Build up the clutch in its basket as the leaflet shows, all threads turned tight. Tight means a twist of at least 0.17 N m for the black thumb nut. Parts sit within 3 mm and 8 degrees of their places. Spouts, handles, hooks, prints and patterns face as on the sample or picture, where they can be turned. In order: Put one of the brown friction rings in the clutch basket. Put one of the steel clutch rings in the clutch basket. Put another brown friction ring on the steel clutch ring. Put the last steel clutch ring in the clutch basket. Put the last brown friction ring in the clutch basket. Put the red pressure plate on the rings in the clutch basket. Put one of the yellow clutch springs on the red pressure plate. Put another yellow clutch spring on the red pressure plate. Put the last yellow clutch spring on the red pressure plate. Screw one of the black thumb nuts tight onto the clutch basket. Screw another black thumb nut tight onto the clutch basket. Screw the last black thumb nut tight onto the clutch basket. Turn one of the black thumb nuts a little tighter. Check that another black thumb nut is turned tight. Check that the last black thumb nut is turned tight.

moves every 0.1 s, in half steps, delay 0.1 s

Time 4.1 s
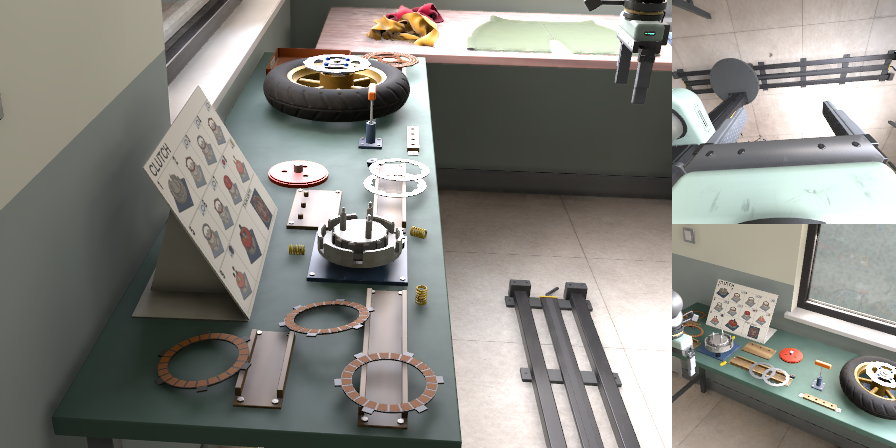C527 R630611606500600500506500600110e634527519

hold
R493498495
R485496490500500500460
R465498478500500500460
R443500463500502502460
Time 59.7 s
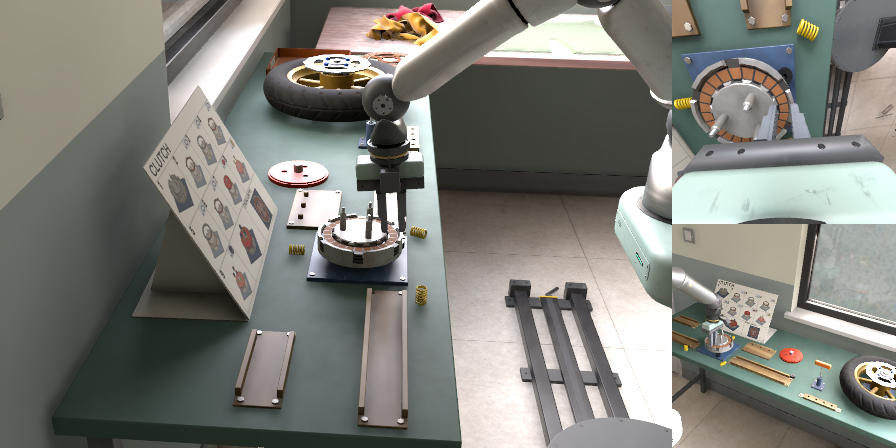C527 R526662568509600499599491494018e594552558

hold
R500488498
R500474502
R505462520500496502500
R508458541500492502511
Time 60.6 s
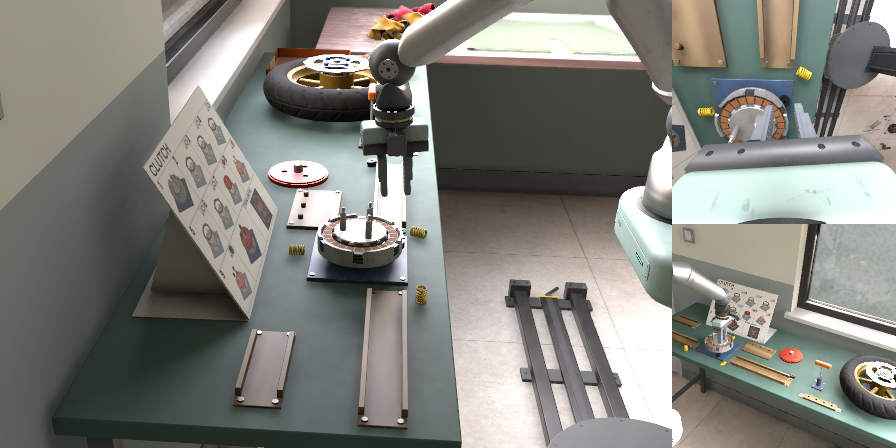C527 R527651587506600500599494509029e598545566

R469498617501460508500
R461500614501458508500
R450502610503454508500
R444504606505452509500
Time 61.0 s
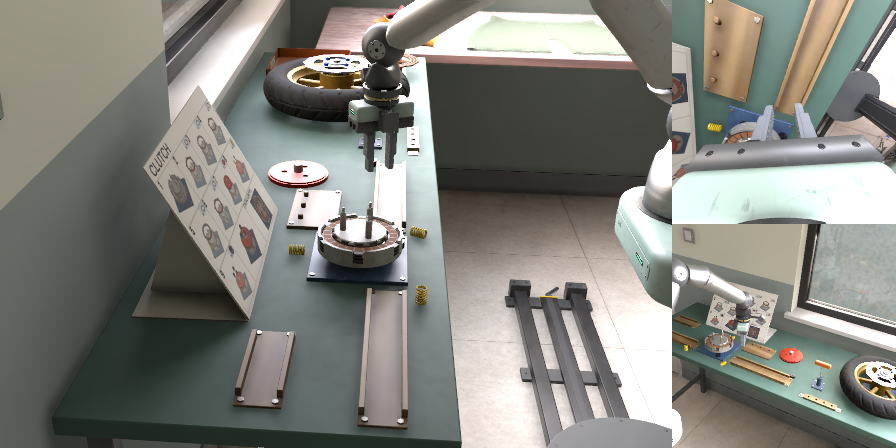C527 R519650612499600502592500539029e594546580

R439508603505452509500
R435510600505454509500
R430514594507456507500
R425518591509458507500
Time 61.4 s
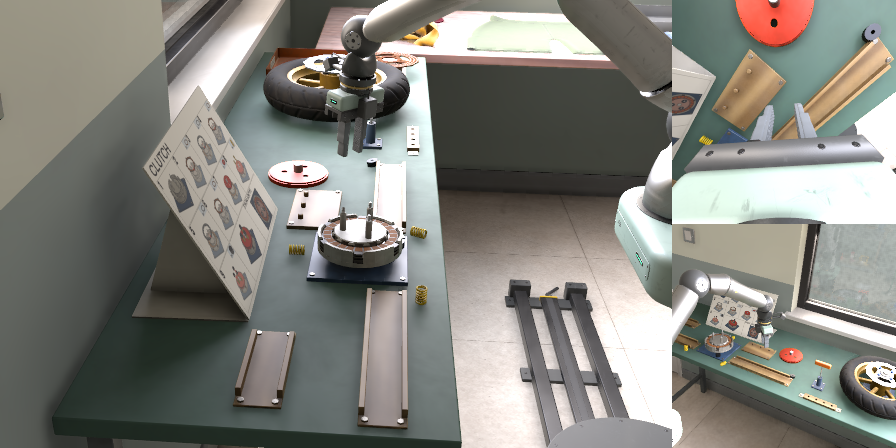C527 R505652636492600505572503570029e585555595

R421522587507462507500
R420528581505468505500
R428534568505476505500
R440538550504482503500
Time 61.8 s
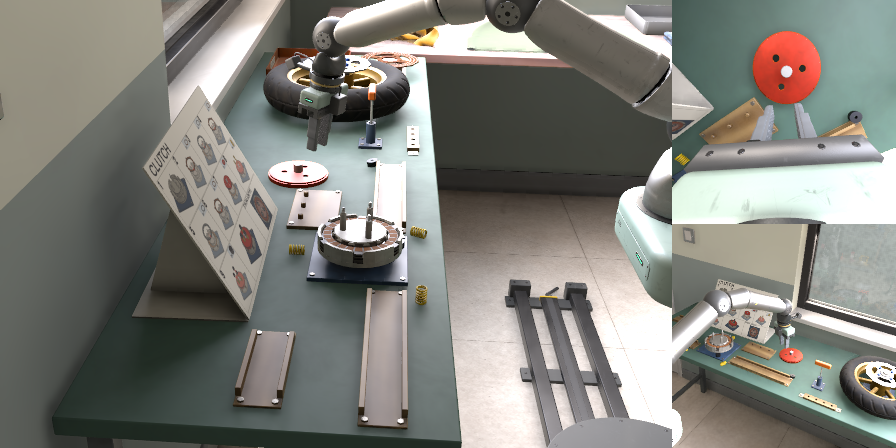C527 R489658655487599506550501586029e576573610

R462532529504490503500
R479528511502496502500
R490512501500498502500
R496506501
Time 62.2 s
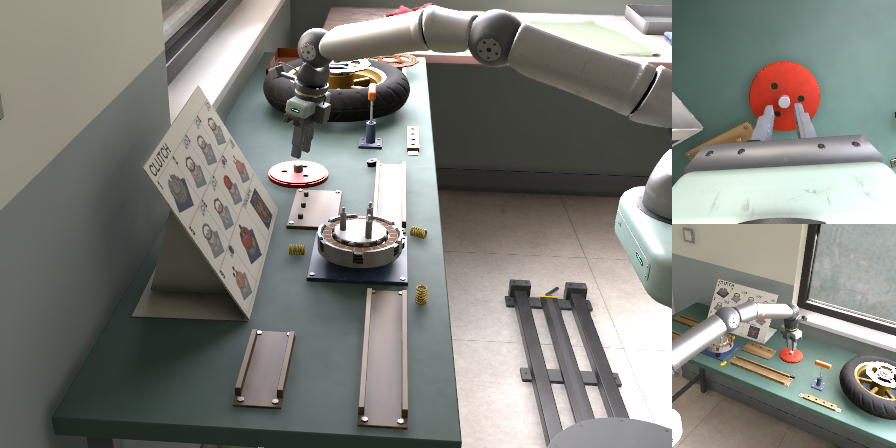C527 R481664660485599507544500590029e571590617

hold
hold
hold
hold
R500508500
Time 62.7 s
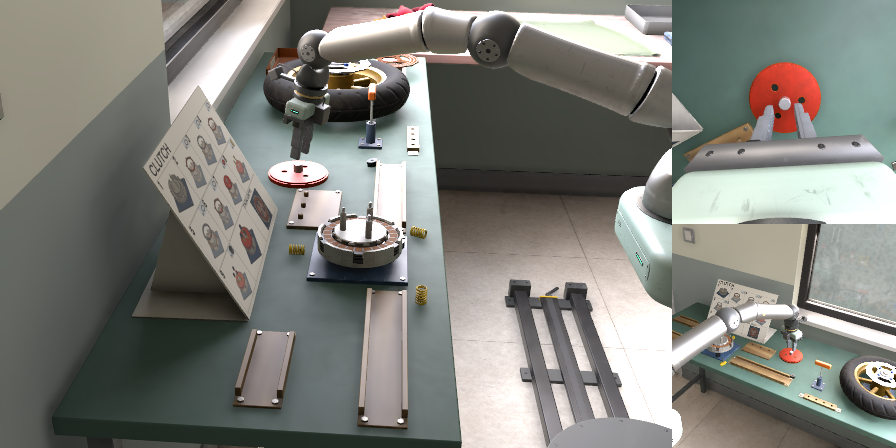C527 R481664661484598507544500590029e571591617

R500518500
R498526500
R496528503502500500500
R496524503
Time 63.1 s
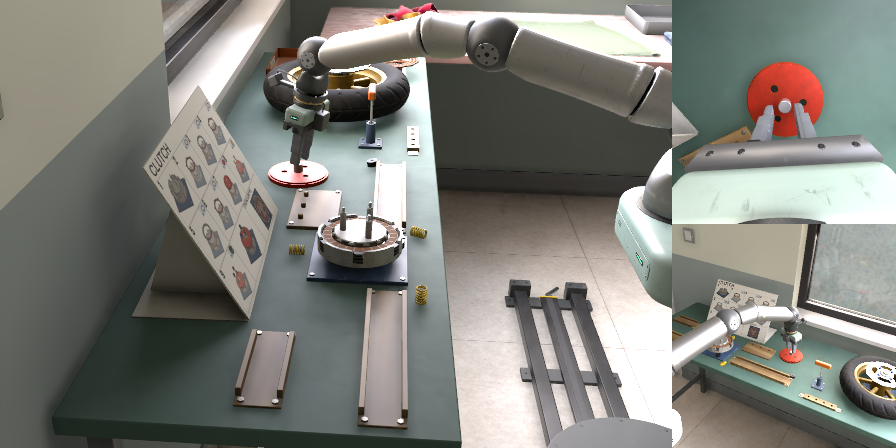C527 R481668661484598508544500590029e570593618

R498516500
R498508500
hold
hold
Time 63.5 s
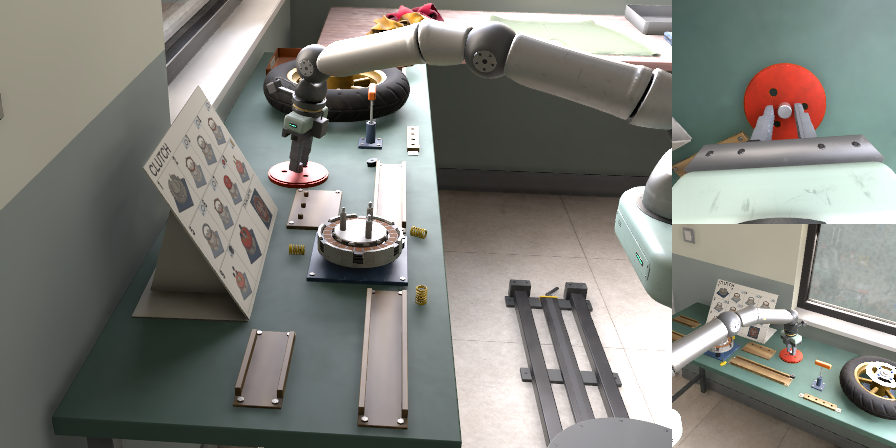C527 R480672661484598508544499590029e569596618

R500500500500500500483
R500500500
hold
hold
R500500500500500500492
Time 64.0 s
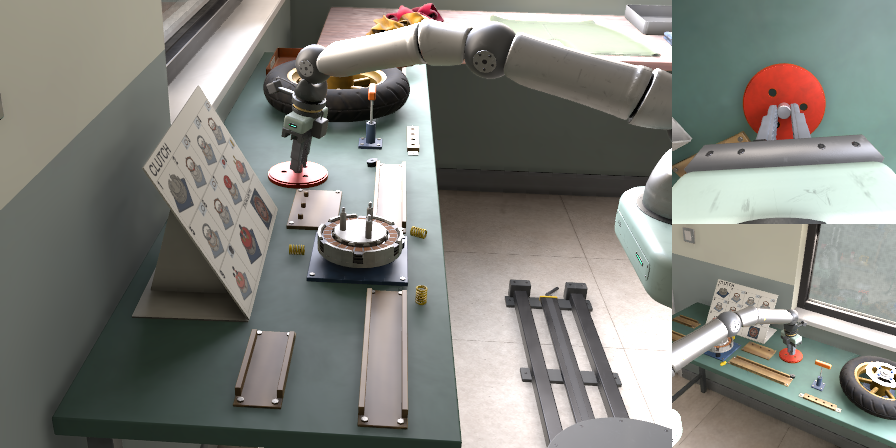C527 R480672661484598508544500590019e569596618

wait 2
R500490500
R500478500
R502458498
R503440494
R512428468
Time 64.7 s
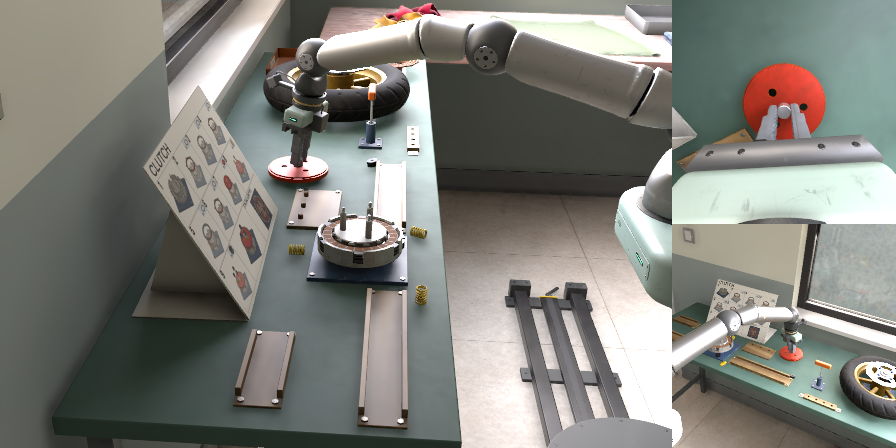C527 R481667661484598508544500590019e570593618

R522432439500502498500
R529440415500504498500
R533456403500504500500
R537466396500504500500e534418423
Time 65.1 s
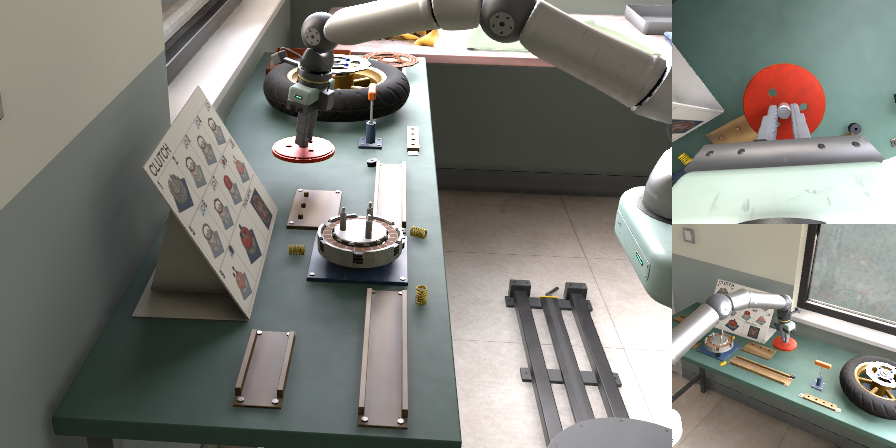C527 R485652649485598508545499589019e574575608

R538472394500506498500
R538478392500506498500
R538480392500506500500
R538484392500506500500
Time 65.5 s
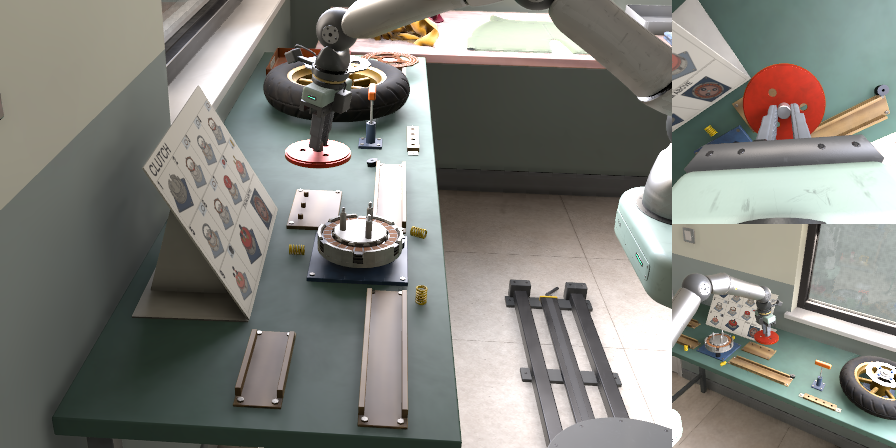C527 R493646625485598509549499587019e582558592

R538488392500506498500
R538492392500504498500
R538494390500504500500
R538496390500506500500
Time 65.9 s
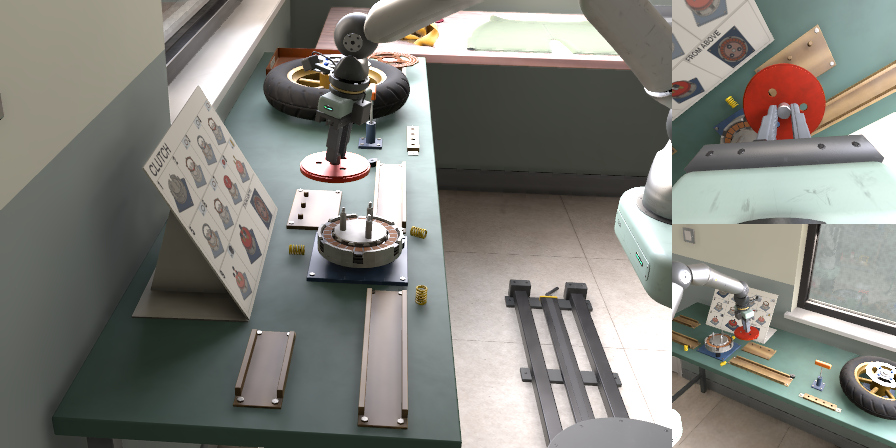C527 R501643600486599510552499585019e591549578

R536500394
R532504407500502498500
R526506422500502500500
R517510447
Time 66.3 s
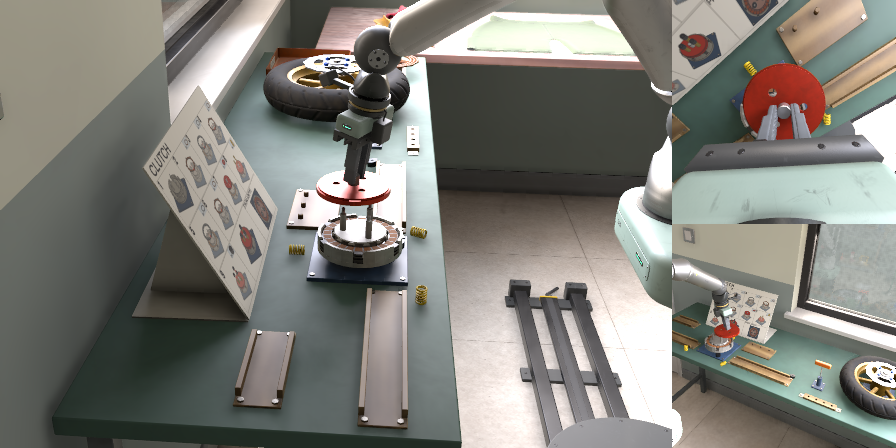C527 R509643577486598510555499583019e598545567

R510510470
R504506487
hold
hold
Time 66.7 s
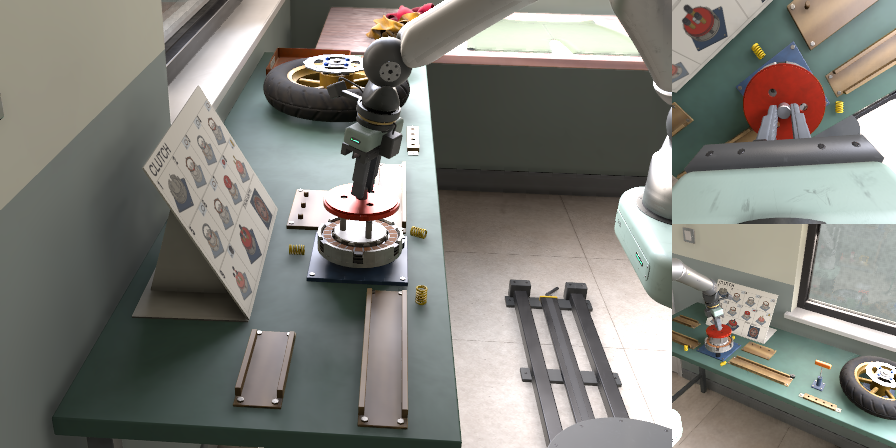C527 R512645569486598511556499583019e600545564

hold
hold
R498506500
R498512500
R498518498
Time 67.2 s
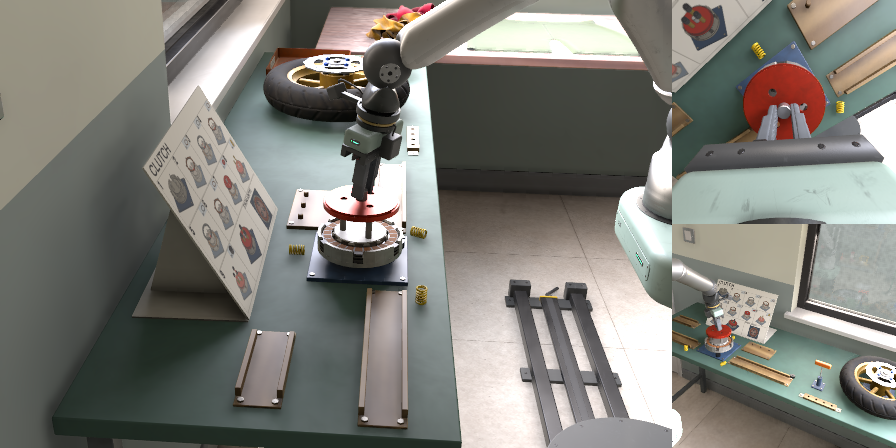C527 R511646569486598510555499583019e599545564

R500520500
R500524500
R500528500
R500534500
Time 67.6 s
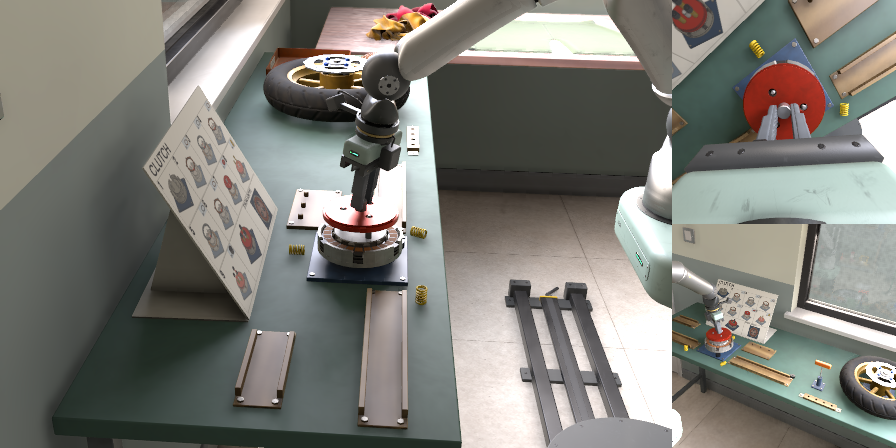C527 R511651569486598510555499583019e598547563

R500536500
R500530500
R500520500500500500510
R500510500500500500506
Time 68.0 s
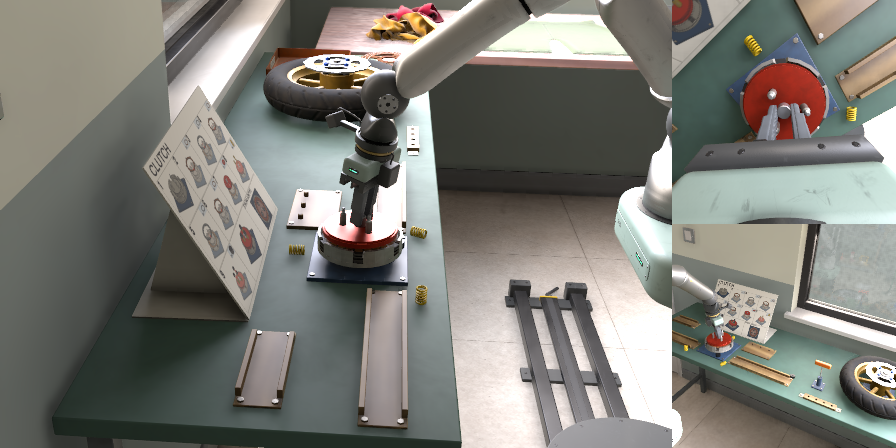C527 R511658569486598511555499583019e595549562

hold
hold
hold
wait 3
R500488500
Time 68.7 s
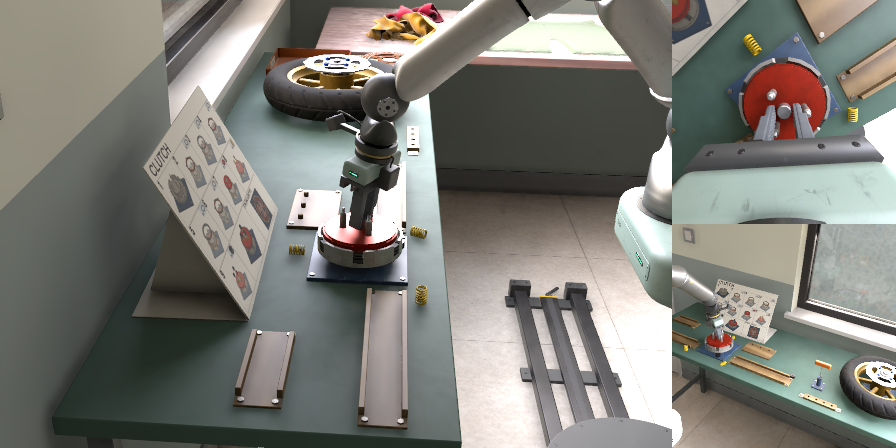C527 R511659569486598511555499583025e594550562

R500474500
R502460500
R504454503500494500504
R517468510504476501500
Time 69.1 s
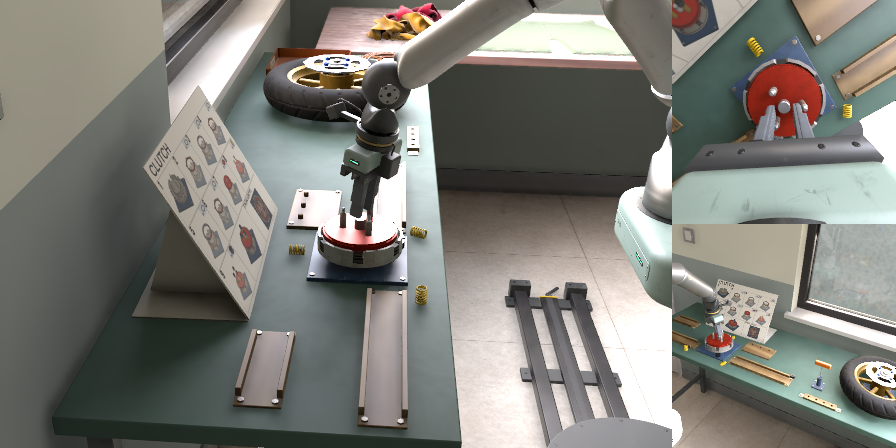C527 R512652569486598510555499584026e596548563

R532492516510456501500
R539504517518438502500
R539506519522424501500
R537508517524418501500
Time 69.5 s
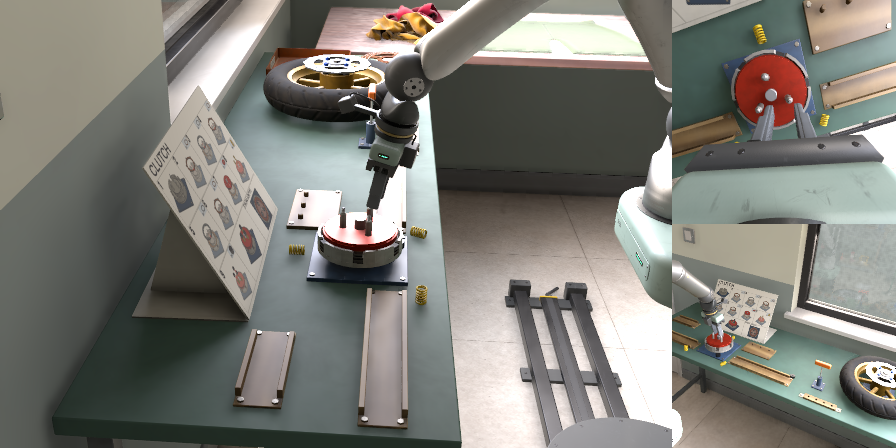C527 R519650572480597514519490598029e603542566

R533510518528416500500
R530510516532418498500
R528508514532420498500
R526508515534420496500
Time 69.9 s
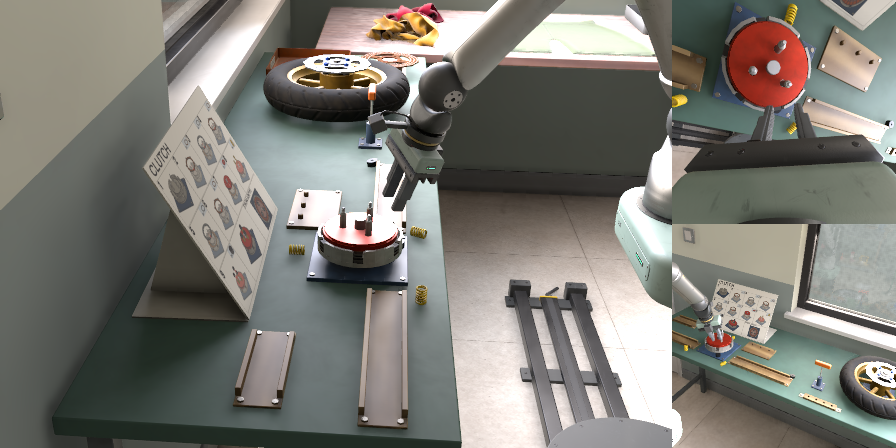C527 R526652576470593519458469585029e609537569

R526510515536422495500
R526510513538424495500
R526510515542424494500
R526512515543424492500e521500459
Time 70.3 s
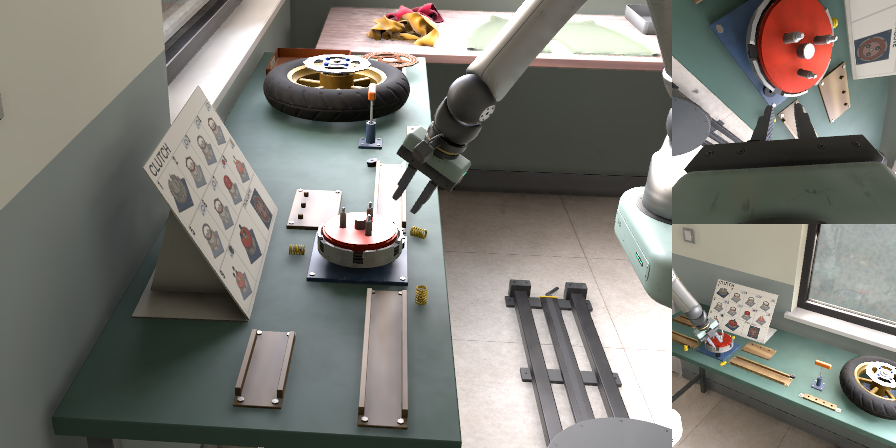C527 R532654579460589524418454534029e614534568

R524512515543428492500e519504447
R518508512533446494500e515506450
R513506508524466495500e512510454
R509506507520474497500e511516448
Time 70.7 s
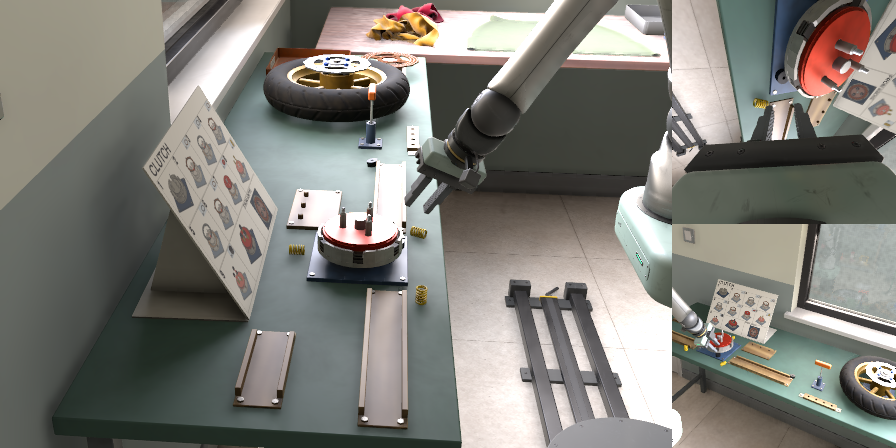C527 R536657582453584527412457479029e618535558

R509506507518474498500e515524427
R511510507518474496500e521552382
R517512510525466493500e530588343
R518508512535454493500e531604353
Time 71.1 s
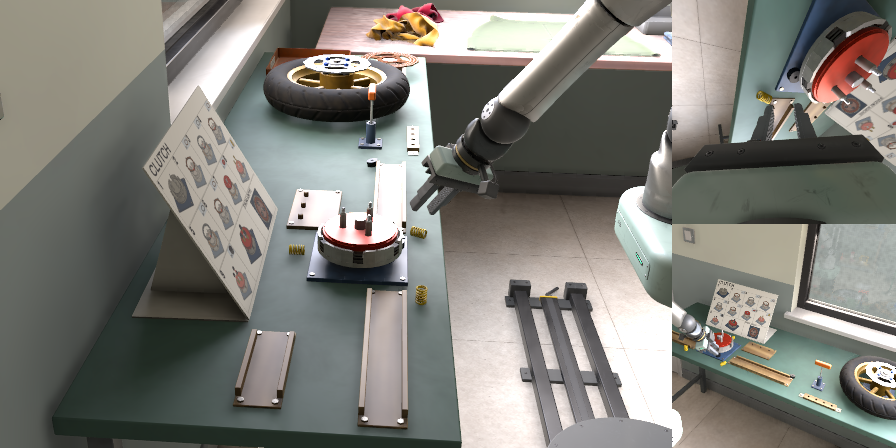C527 R539659583450582529418465455029e621542540

R518510518539448493500e521600386
R517520522541450490500e509610404
R515526522539454491500e503624413
R506522517527468494500
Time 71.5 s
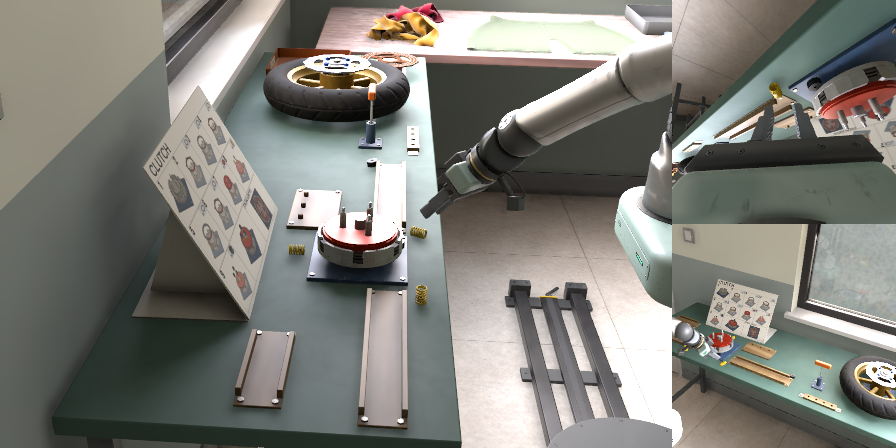C527 R543663587444576532440489420029e625565513

R500516512516482496500
R499510506
R500504502502498500500
hold
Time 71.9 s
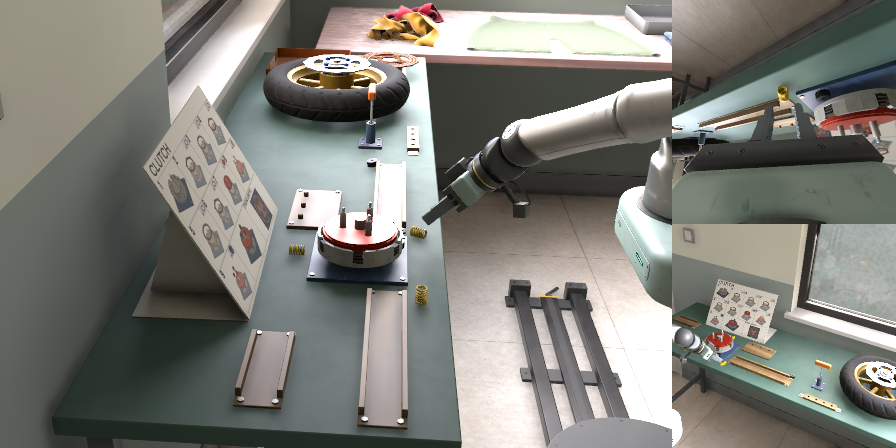C527 R544665589441574533451500413029e624580505

hold
hold
R500490500
R502476500
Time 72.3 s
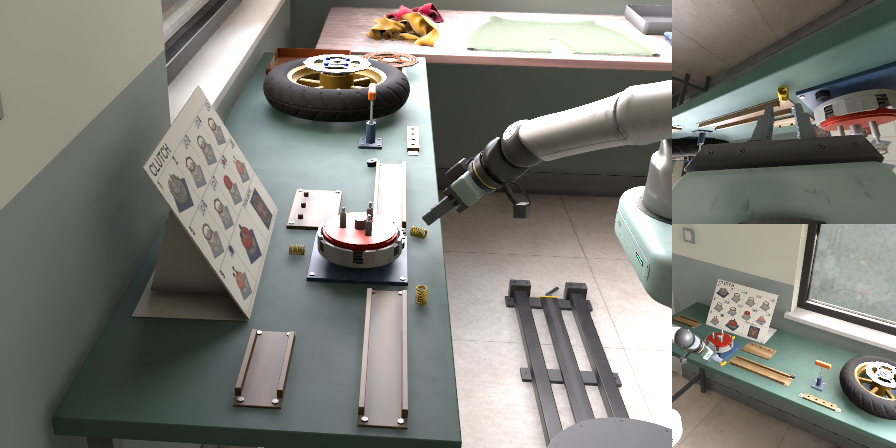C527 R544665589441574533451500413029e624581504

R508456497
R513444492
R520460487
R524484487
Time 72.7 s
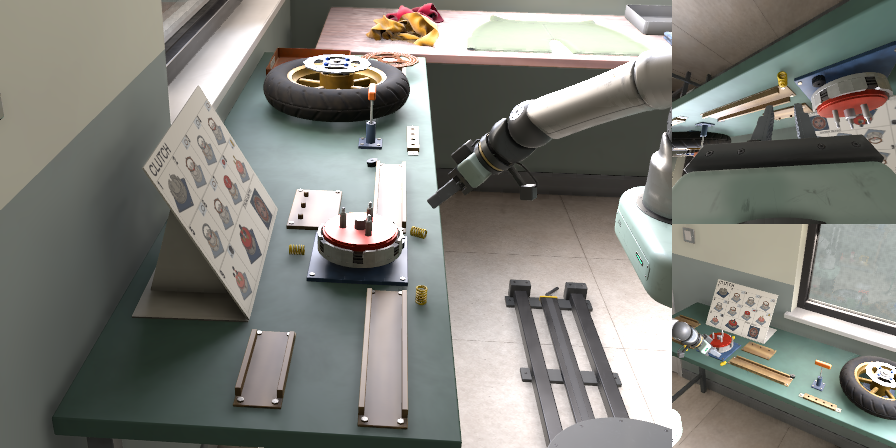C527 R546656588441574533451500413029e630569509

R513518492500502500500
R498550502e473566467
R476568513e443594465
R464572521e429594479
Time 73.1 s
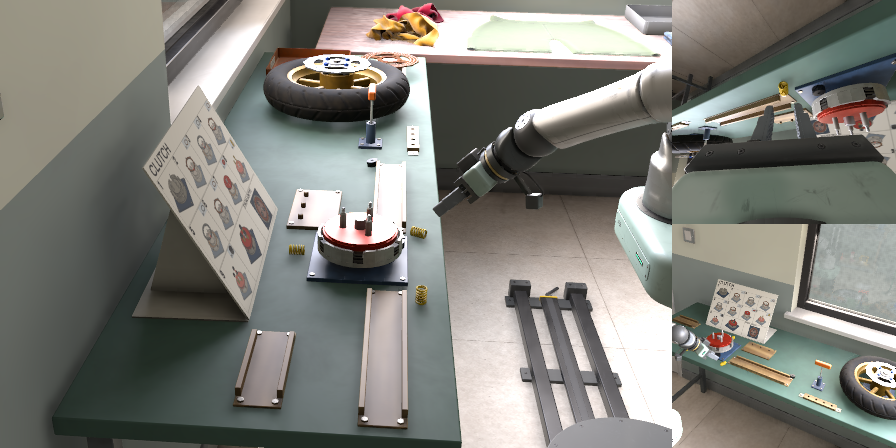C527 R547662587442574533450500413029e632572506

R464560521e437574494
R470542516e454552500
R479524511e470534502
R489514506500500498500e484520502
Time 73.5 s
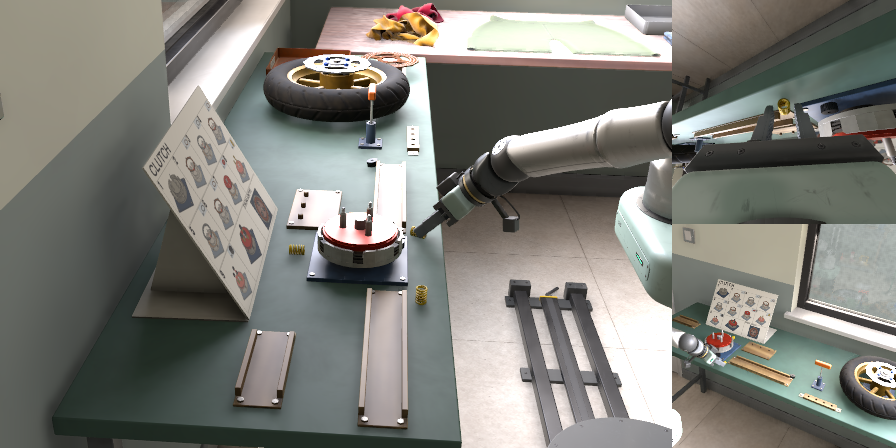C527 R540674592442574533450500413029e618589504

R496506503e492506503
hold
R500500500
R500500500500500500486
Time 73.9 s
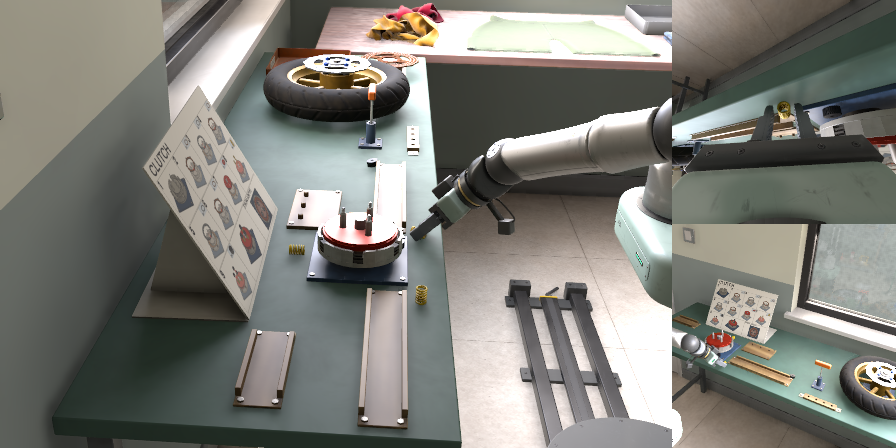C527 R539675592442575533450500413029e616591504

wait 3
R500500500500500500497
hold
hold
R500490500
R500476500498502502500
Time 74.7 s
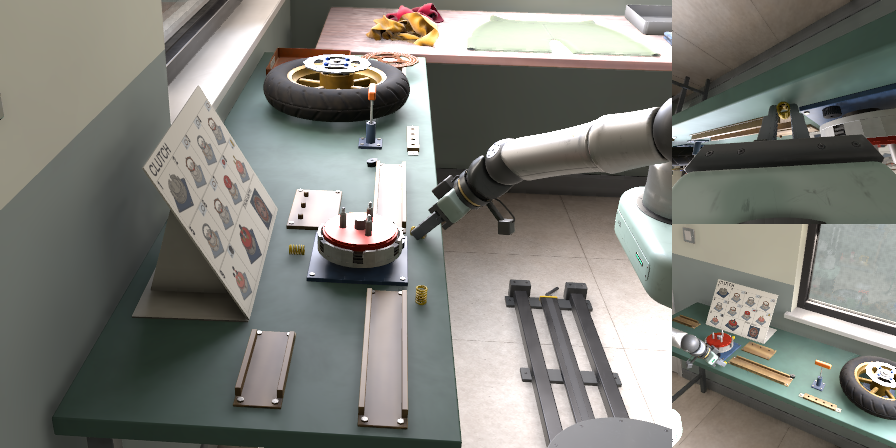C527 R539675592442575533450500413017e616591504

R500462498491516507500
R497454496481532513500
R493450491470548518500
R490452485461562525500
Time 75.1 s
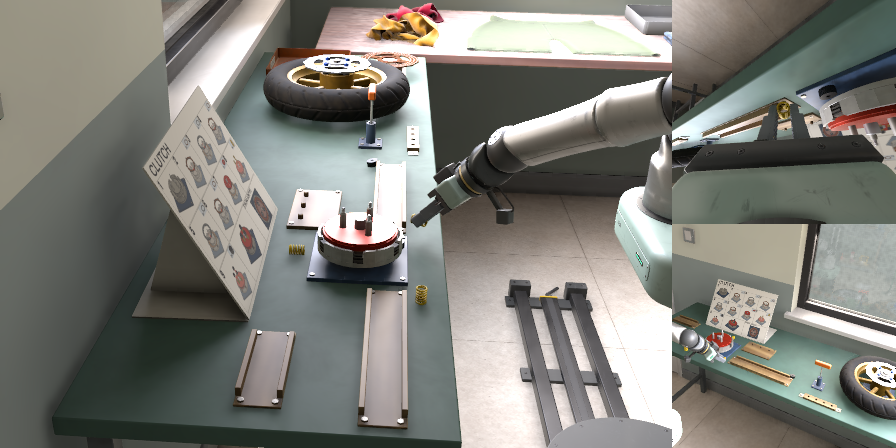C527 R539667592442574535440491421017e618578508

R487458481458570530500
R485466480458570530500
R483470478460570532500
R485474478460570534500
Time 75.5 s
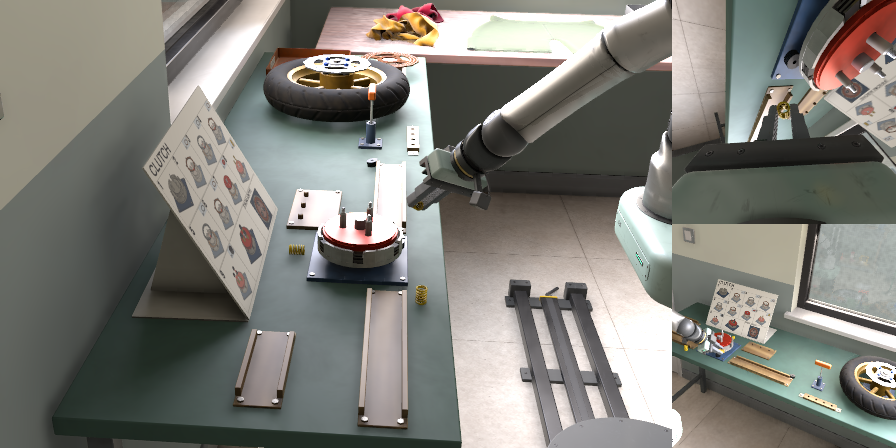C527 R536658588446574540416456467017e622553525

R485478476462568535500
R485480478463568537500
R483482476463568537500
R481484476463568539500
